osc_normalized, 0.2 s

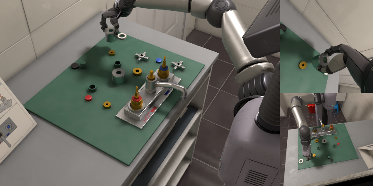R 633 -390 87, 1 0 -100, 94 -34 1, 39, tips 13 13 105, 20 64 105, 6 64 105, -9 36 47. Camera 148 544 815, 26 -66 -71, -93 -37 1

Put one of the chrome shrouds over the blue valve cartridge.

[-0.254, 0.112, 0.095, 0.000, 0.000, 0.000, 0.41, 0.000, 0.000, 0.000, 0.000, 0.000, 0.000, 0.000, 0.000, 0.000, 0.000, 0.000, 0.000]
